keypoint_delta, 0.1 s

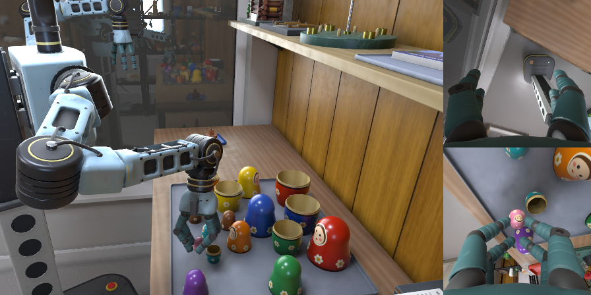R -46 517 596, -5 97 -24, 98 0 -20, 17, tips 19 -16 131, 19 17 131, -19 11 129, -19 -11 129. L -390 252 1352, 0 100 0, 58 0 -81, 112, tips 19 66 131, 19 -66 131, -19 -66 131, -19 66 131. Base. Camera 588, 1 41 91, 100 -2 0

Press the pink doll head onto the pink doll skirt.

R513485527526501492498501507t500504499i500494497m500500500r500500500 L500500500 B500500500
